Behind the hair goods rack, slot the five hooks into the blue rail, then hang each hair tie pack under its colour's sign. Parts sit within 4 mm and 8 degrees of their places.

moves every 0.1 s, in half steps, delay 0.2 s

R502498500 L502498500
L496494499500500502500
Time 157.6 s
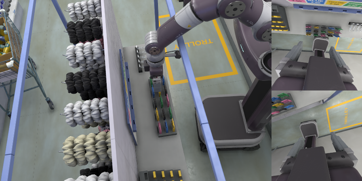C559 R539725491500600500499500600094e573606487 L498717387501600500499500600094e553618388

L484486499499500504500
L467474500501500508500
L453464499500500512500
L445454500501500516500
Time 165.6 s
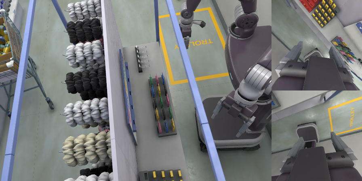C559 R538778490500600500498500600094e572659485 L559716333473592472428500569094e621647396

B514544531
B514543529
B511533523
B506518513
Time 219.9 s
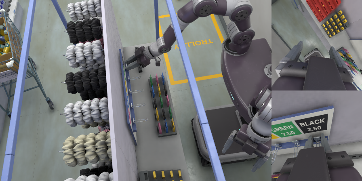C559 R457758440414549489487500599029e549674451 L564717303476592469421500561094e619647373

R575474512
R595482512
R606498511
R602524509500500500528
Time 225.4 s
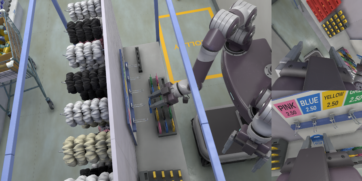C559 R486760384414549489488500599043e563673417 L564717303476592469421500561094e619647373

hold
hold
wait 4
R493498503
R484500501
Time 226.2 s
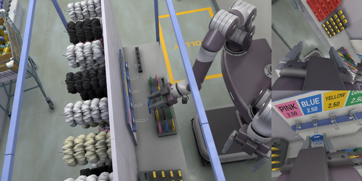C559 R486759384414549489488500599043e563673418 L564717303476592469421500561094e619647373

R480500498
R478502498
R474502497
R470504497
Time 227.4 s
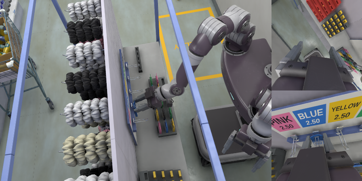C559 R467761381414550489488500599045e552680417 L564717303476592469421500561094e619647373

hold
hold
hold
R513500505
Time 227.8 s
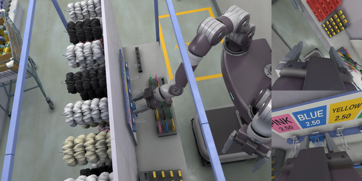C559 R467761381414550489488500599057e552680417 L564717303476592469421500561094e619647373

R529502505
R551506507
R573510511
R585516516
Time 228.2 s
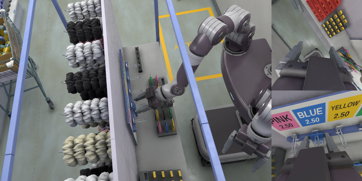C559 R471762382414549489488500599057e555679416 L564717303477592469421500561094e619647373

R588524516
R588534516
R588542516
R584546518
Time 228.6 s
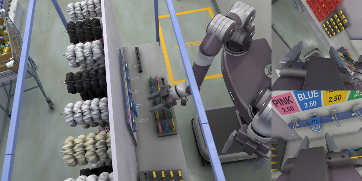C559 R490766385414549489487500599057e563677415 L564717303476592469421500561094e619647373

R578548518
R565546514
R549542511
R533534508
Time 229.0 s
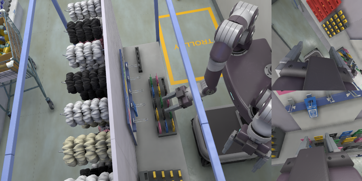C559 R508776388414549489488500599057e569682409 L564717303476592469421500561094e619647373

R519520506
R508510503
hold
hold
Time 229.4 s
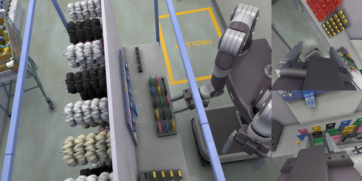C559 R514783389414549489488500599057e571687406 L564717303476592469421500561094e619647373

hold
hold
R496512501
R492526501
R488534500
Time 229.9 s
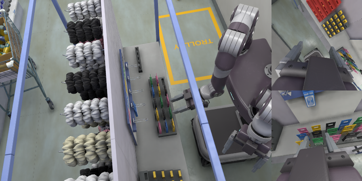C559 R514783389414549489488500599057e570688405 L564717303476592469421500561094e619647373

R486536499
R490530500
R496518501500500500486
R500508502
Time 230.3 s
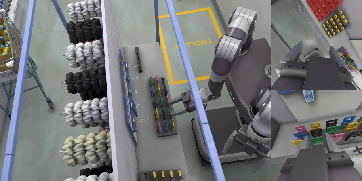C559 R511791388414549490488500599057e567695403 L564717303476592469421500561094e619647373

hold
R504498501
R504498501
R504500503
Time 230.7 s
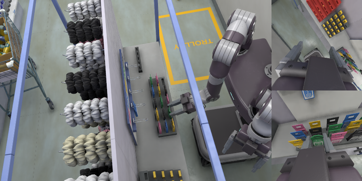C559 R510793388414549490488500599043e566696402 L564717303476592469421500561094e619647373

R504496503
R502482502
R502466502
R502440502
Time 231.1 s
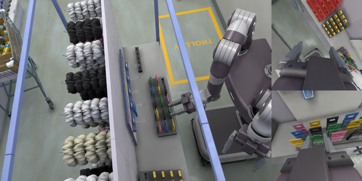C559 R511792388414549490488500599043e567694403 L564717303476592469421500561094e619647373

R499418504
R490402510
R481398525
R463412546500500500500
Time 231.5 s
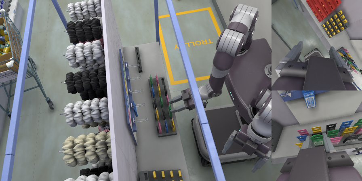C559 R511778389414550489488500599043e571679411 L564717303476592470421500561094e619647373

R448434564
R435460577
R429482585
R432494583
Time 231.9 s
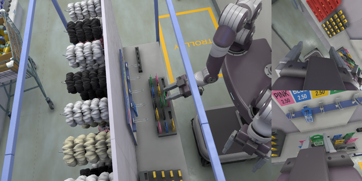C559 R502761400414550489487500599043e569668427 L564717303476592470421500561094e619647373

R437496578
R445498565
R454498550
R468498533
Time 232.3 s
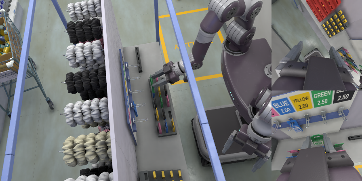C559 R487759417414550489487500599043e562668437 L564717303476592470421500561094e619647373

R481498517
R491498506
R497498504
hold
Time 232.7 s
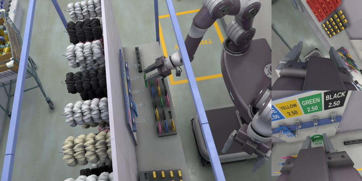C559 R481759423414550489487500599043e559668440 L564717303476592469421500561094e619647373

hold
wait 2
R500500498
hold
R502498498
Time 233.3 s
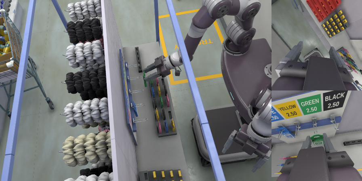C559 R481760423414550489487500599043e559669440 L564717303476592469421500561094e619647373

hold
hold
hold
R492498501
R484498499
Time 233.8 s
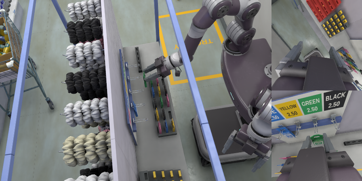C559 R481759423414550489487500599043e559669440 L564717303476592469421500561094e619647373

R480498498
R478500498
R474504497
R470504497
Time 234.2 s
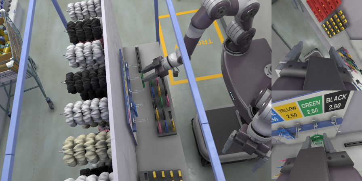C559 R477759423414550489488500599043e557670440 L564717303476592469421500561094e619647373

R462504497
R456502496
R460500495
R468496496
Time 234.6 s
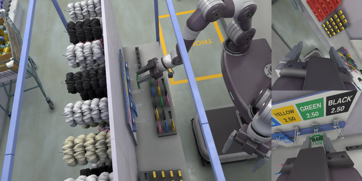C559 R469761422414550489488500599043e552673439 L564717303476592469421500561094e619647373

R480496498
R488498500500500500514
hold
hold
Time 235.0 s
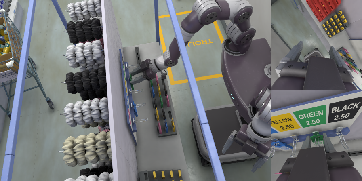C559 R462761421414550489488500599043e549675439 L564717303476592469421500561094e619647373

hold
hold
hold
R514500503
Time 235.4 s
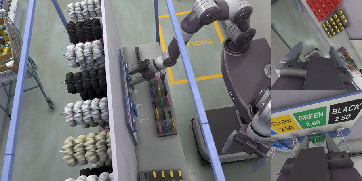C559 R462761421414550489488500599057e549675439 L564717303476592469421500561094e619647373

R530502503
R551506507
R572512509
R586518510
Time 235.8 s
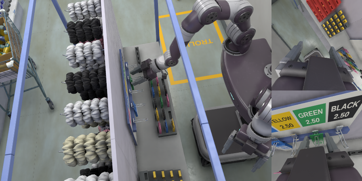C559 R466761421414550489488500599057e552673439 L564717303477592469421500561094e619647373

R592526511
R590534509
R586540508
R584546507
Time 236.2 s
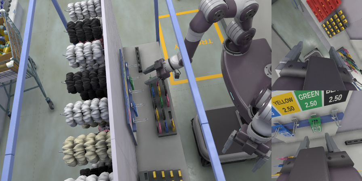C559 R485766423414550489487500599057e557673438 L564717303476592469421500561094e619647373

R580548507
R566546504
R550544503
R534534504
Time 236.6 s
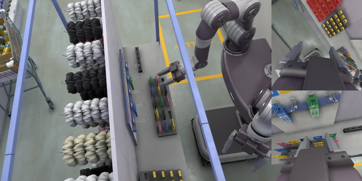C559 R503776424414550489488500599057e558680432 L564717303476592469421500561094e619647373

R518520503
R508508501
hold
hold
